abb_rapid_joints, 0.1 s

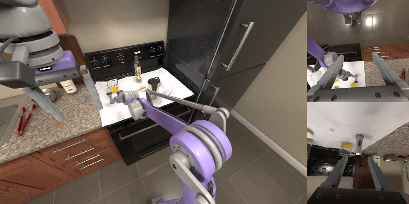R joints -8 15 110 14 29 -17, 650 -53 140, 80 24 -56, -28 96 1, 56. L joints -26 3 32 -3 84 26, 282 53 449, 0 0 -100, 0 100 0, 80. Torso joints 306. Camera 31 -35 673, 63 -30 -72, -43 -90 0
T_ROB_R: MoveAbsJ [-8.0,14.5,110.4,14.0,28.6,-17.2], vmax, fine, tool0;
T_ROB_R: g_MoveTo 56.0;
T_ROB_L: MoveAbsJ [-26.0,2.8,31.6,-2.9,84.2,26.2], vmax, fine, tool0;
T_ROB_L: g_MoveTo 80.0;
Set_torso [306.2];

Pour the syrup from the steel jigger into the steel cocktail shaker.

T_ROB_R: MoveAbsJ [-8.3,20.2,116.0,17.9,24.7,-21.5], vmax, fine, tool0;
T_ROB_L: MoveAbsJ [-26.1,2.7,31.6,-2.9,84.2,26.2], vmax, fine, tool0;
